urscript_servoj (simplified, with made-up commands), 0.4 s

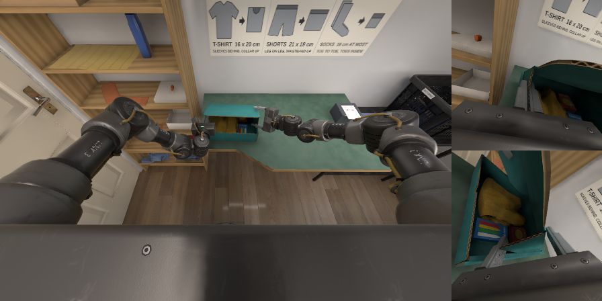R joints 71 33 -120 72 21 3 18, 708 -156 131, 64 68 -36, 51 -3 86, 78. L joints 75 8 -146 78 42 -74 108, 694 104 136, 99 -2 -16, -2 -100 6, 2. Torso joints 829. Base. Head 0 57. Camera 120 0 711, 54 0 -84, 0 -100 0
right: servoj([1.2426, 0.5764, -2.0872, 1.2534, 0.3673, 0.0541, 0.3165])
right: rq_move(74)
left: servoj([1.3101, 0.1356, -2.5457, 1.3636, 0.7404, -1.2874, 1.8879])
left: rq_move(250)
set_torso([0.829])
set_base([0.000, 0.000, 0.0000])
set_head([0.0001, 1.0017])

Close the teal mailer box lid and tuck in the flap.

right: servoj([1.2405, 0.5731, -2.0857, 1.2486, 0.3665, 0.0545, 0.3171])
right: rq_move(83)
left: servoj([1.3067, 0.1359, -2.5391, 1.3597, 0.7357, -1.2894, 1.8884])
left: rq_move(254)
